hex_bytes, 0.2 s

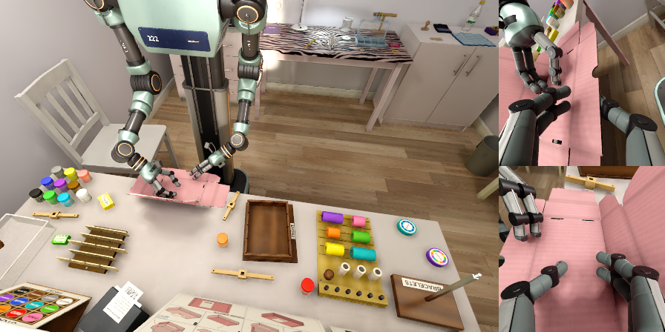R -296 796 590, 71 68 -21, -15 -15 -98, 39, tips 0 -28 144, 12 28 147, -12 28 146. L -223 808 677, -79 48 -37, 10 71 70, 30, tips 0 24 146, 12 -23 146, -12 -23 147. Base. Camera 817, 1 74 67, 100 -1 0

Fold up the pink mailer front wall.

800800800800800800AAA8007F18068008008008008008008607837A57D37FD7D4C3C800800800800800800800800800800800800
